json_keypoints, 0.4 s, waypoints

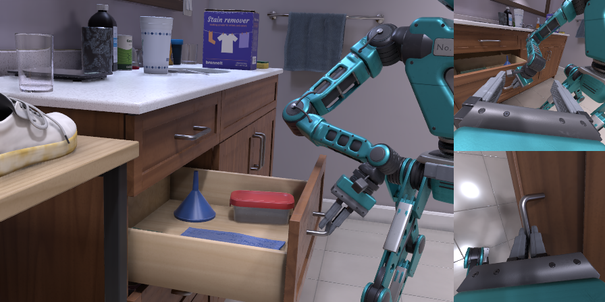R 374 -185 75, 36 -44 -82, 35 -76 55, 11. L 380 71 266, -29 -95 -7, -95 30 -10, 94. Camera 1416 355 499, -75 -62 -21, -64 76 4
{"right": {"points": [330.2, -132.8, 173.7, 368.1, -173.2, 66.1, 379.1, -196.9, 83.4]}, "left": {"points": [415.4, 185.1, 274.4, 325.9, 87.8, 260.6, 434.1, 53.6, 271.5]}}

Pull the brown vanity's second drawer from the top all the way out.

{"right": {"points": [309.7, -92.6, 175.1, 348.1, -135.7, 69.4, 355.2, -150.9, 80.1]}, "left": {"points": [415.0, 185.1, 274.7, 325.6, 87.9, 260.8, 433.7, 53.7, 271.8]}}
